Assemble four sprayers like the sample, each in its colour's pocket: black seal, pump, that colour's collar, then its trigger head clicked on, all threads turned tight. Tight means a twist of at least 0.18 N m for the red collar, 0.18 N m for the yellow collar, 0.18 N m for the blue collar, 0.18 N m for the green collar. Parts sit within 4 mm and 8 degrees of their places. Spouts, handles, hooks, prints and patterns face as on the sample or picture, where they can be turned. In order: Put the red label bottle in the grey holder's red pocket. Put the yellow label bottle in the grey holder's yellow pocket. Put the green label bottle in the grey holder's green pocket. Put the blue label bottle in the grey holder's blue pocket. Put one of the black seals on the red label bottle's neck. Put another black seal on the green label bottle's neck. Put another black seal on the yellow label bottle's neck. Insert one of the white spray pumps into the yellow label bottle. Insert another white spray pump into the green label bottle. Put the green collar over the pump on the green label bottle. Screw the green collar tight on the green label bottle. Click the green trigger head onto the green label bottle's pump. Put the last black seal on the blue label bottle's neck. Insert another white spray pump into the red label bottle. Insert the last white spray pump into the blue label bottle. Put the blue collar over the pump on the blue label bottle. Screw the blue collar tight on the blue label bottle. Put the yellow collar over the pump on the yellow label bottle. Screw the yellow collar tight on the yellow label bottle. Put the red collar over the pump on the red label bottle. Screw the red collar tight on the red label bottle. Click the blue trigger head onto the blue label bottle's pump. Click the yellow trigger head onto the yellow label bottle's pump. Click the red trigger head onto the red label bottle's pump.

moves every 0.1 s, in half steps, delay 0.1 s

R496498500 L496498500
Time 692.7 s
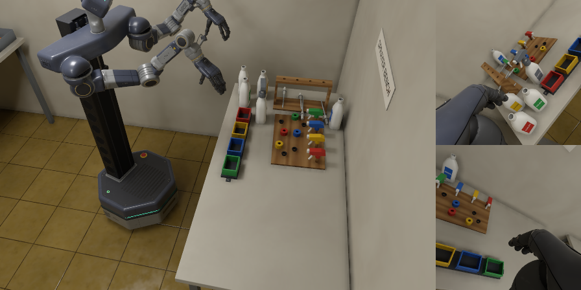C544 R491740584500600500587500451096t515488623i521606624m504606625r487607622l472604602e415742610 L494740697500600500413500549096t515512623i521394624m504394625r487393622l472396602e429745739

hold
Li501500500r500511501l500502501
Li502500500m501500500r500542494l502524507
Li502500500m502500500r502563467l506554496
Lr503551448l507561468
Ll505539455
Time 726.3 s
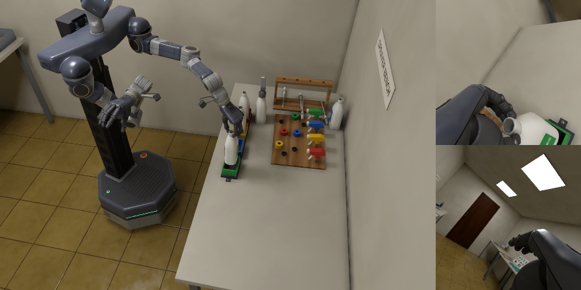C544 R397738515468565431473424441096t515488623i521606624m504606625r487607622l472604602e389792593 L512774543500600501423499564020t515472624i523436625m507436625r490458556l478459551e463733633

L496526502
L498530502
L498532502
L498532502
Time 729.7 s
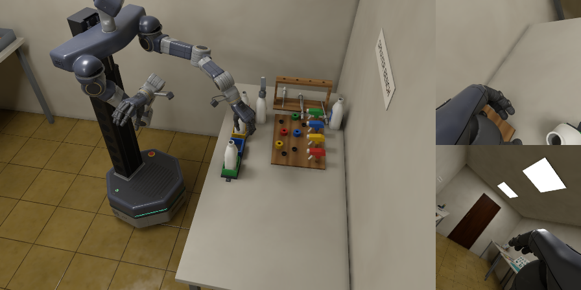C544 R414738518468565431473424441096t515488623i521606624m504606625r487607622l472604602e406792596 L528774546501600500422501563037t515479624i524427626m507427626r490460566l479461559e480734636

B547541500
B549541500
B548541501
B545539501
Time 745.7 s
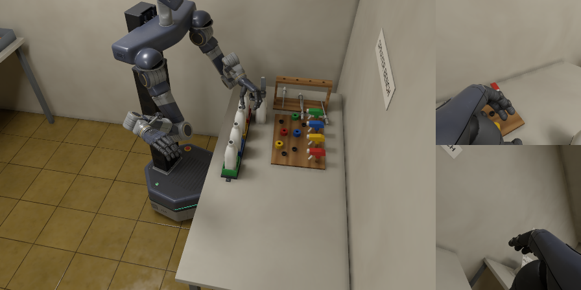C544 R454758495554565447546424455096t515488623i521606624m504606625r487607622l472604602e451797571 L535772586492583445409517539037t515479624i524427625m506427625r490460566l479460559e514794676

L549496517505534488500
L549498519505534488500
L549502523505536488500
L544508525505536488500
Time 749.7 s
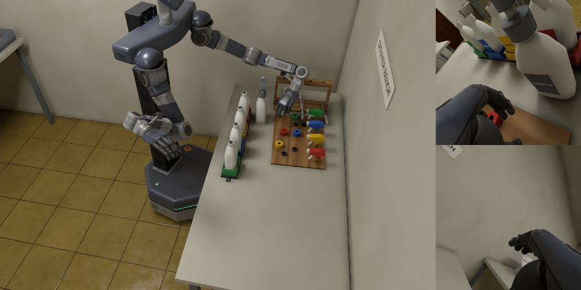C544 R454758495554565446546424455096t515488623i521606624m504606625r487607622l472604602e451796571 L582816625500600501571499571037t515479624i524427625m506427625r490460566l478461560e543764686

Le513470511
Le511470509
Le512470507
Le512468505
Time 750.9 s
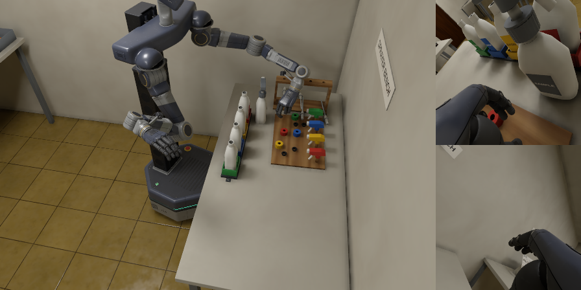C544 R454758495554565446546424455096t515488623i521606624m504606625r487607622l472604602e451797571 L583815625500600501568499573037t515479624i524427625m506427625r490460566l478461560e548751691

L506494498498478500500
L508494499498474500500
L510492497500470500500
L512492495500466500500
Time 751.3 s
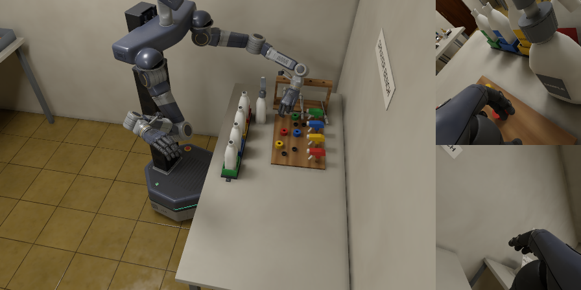C544 R454758495554565446546424455096t515488623i521606624m504606625r487607622l472604602e451797571 L585814624500600500555500584036t515479624i524427625m506428625r490460566l478461560e547752695

L512494495500466500500
L514494495500464500500e496496522
L516494495500464500500e497494520
L516496495498464500500e497498518
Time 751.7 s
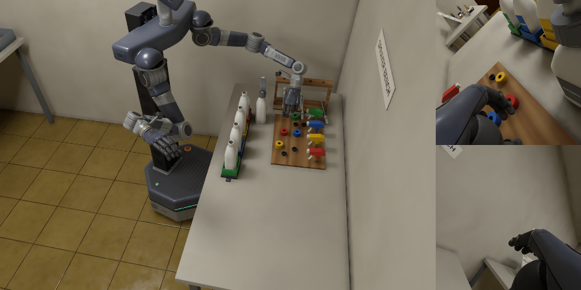C544 R454758495554565446546424455096t515488623i521606624m504606625r487607622l472604602e451797571 L588813623500600501531500595036t515479624i524427625m506428625r490460566l478461560e546752701

L517500493498464500500
L519502493500464500500
L521506493500464498500
L519508493500466498500
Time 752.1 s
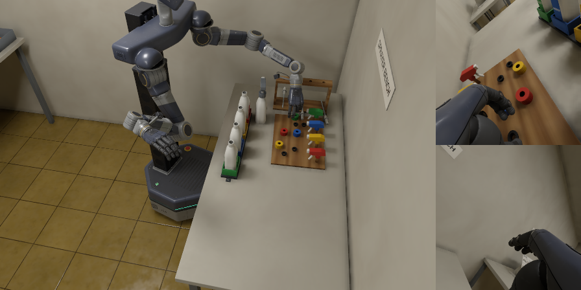C544 R454758495554565446546424455096t515488623i521606624m504606625r487607622l472604602e451797571 L592813621499600500503500600036t515479624i524427625m506428625r490460566l478461560e546751704

L517510493500470500500
L516510495500474500500
L510508497500480500500e502494496
L506506496500486500500e500496498
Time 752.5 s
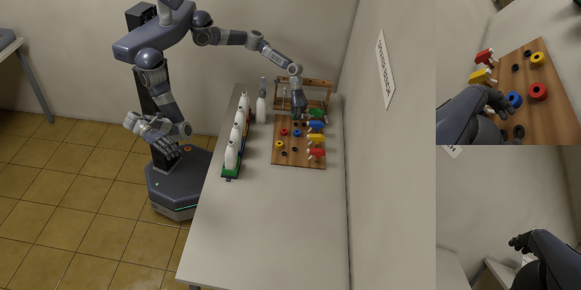C544 R454758495554565446546424455096t515488623i521606624m504606625r487607622l472604602e451797571 L597815620499600500480500598036t515479624i524427625m506428625r490460566l478461560e545752704

hold
L500502500500498498500
hold
L498498502
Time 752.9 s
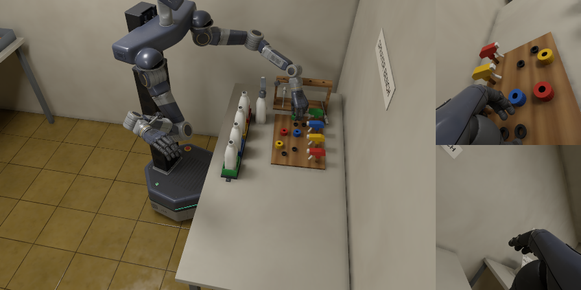C544 R454758495554565446546424455096t515488623i521606624m504606625r487607622l472604602e451797571 L598816619500600500473500596036t515479624i524427625m506428625r490460566l478461560e546751704

hold
L498496502500496500500
L498494500500490500500
L502492500500486500500
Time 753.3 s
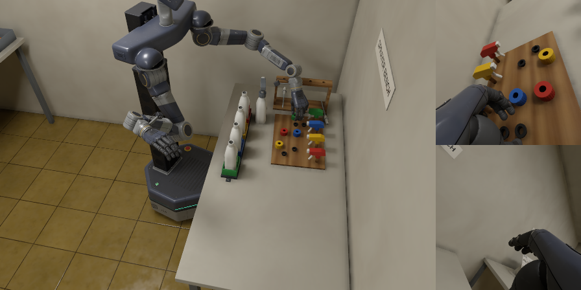C544 R454758495554565446546424455096t515488623i521606624m504606625r487607622l472604602e451797571 L598816619500600500471500596036t515479624i524427625m506428625r490460566l478461560e546751705

L504492500500482500500
L506494498500480500500e504480500
L508498499498478500500
L506504498498480500500
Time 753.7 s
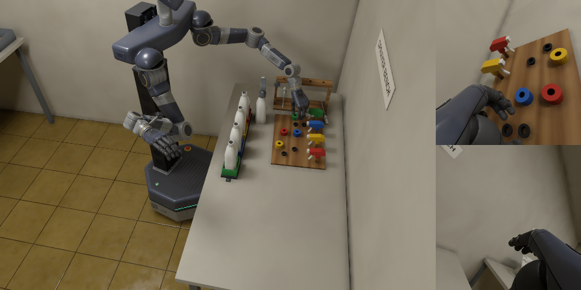C544 R454758495554565446546424455096t515488623i521606624m504606625r487607622l472604602e451797571 L600815619500600500458500591036t515479624i524427625m506428625r490460566l478461560e546748705

L504506498500486498500
L500504498500492498500
L498500500500498500500
hold
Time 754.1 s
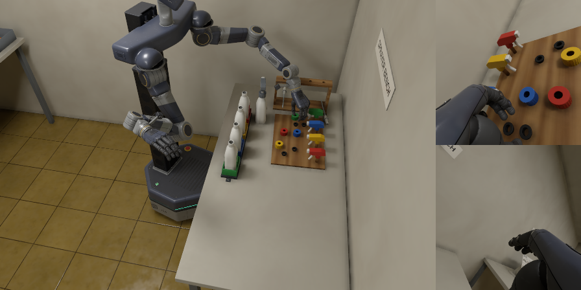C544 R454758495554565446546424455096t515488623i521606624m504606625r487607622l472604602e451797571 L601816619500600499449501586036t515479624i524427625m506428625r490460566l478461560e547746705

hold
L498516502502500500500
L498534502
L498544500
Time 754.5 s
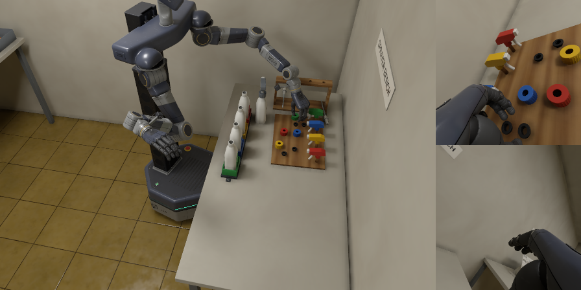C544 R454758495554565446546424455096t515488623i521606624m504606625r487607622l472604602e451797571 L600819619500600500450500586036t515479624i524427625m506428625r490460566l478461560e546747705

L498544500e497522486
L498536502
L498524502
L498512502
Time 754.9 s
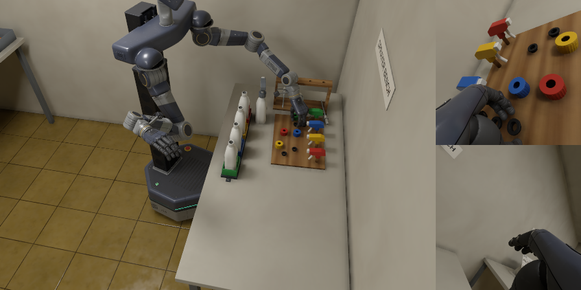C544 R454758495554565446546424455096t515488623i521606624m504606625r487607622l472604602e451796571 L600828619499600500449499586036t515479624i524427625m506428625r490460566l478461560e546752702

hold
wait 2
Lt500492500i500509500m500508500
Lt500498500i500501500m500501500
Lt501493499i499504499m500503499r500499499l501499499
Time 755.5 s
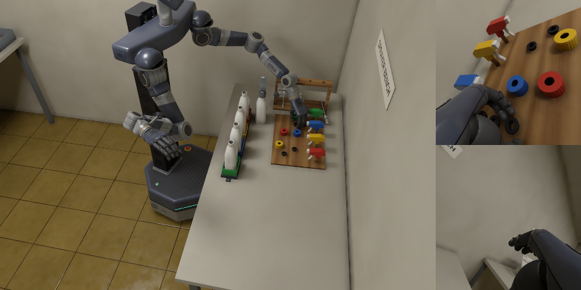C544 R454758495554565446546424455096t515488623i521606624m504606625r487607622l472604602e451797571 L600829619500600500449500586033t515478624i524429626m506429625r490460566l478461560e545753702

Lt500496500i500506500m500505500r500499500l501500500
Lt500497500i500505500m500504500
Lt500498500i500504500m500504500
Li499501499m500500499
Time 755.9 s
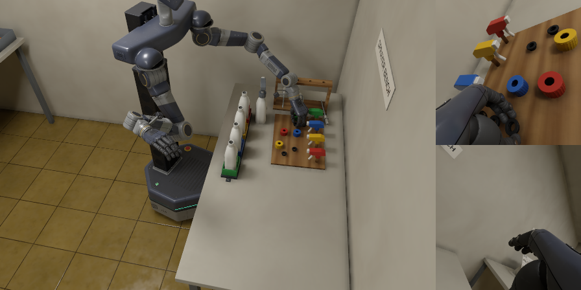C544 R454758495554565446546424455096t515488623i521606624m504606625r487607622l472604602e451797571 L600829619500600500449500586022t515472624i524435626m506434625r490459566l479461559e545753702

Lt501492498i499504499m500503499r500500498l500499498
Lt501486496i499507498m500505498r500500497l500500497
Lt501486496m500506498l501500497
Li499509498m500506498r500500497l501500497
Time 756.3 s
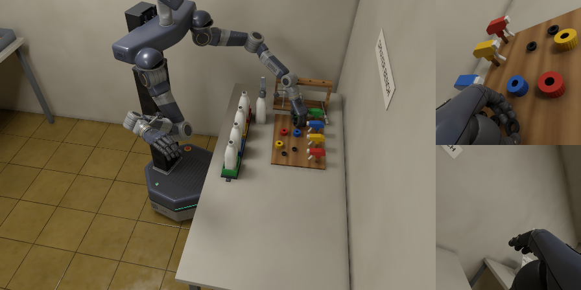C544 R454758495554565446546424455096t515488623i521606624m504606625r487607622l472604602e451797571 L600829619500600500449500586019t515470624i524436625m506436625r490459564l479461558e545753702

Lr500500497
Lt502487497m500506498l500500498
Lr500500497l500500498
hold
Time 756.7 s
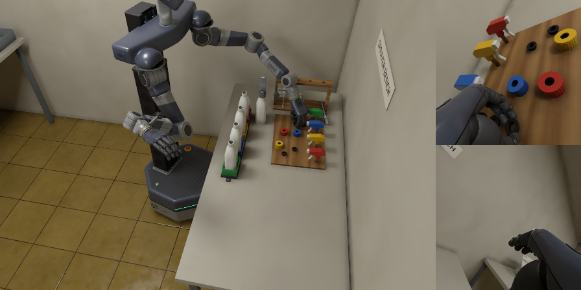C544 R454758495554565446546424455096t515488623i521606624m504606625r487607622l472604602e451797571 L600829619500600500449500586018t515470624i524436626m506437624r490460561l479461555e545753702

L498494500r500499497l500499498
L498486500
L498474500500502500500
L498464502500506500500r500499498l500499499
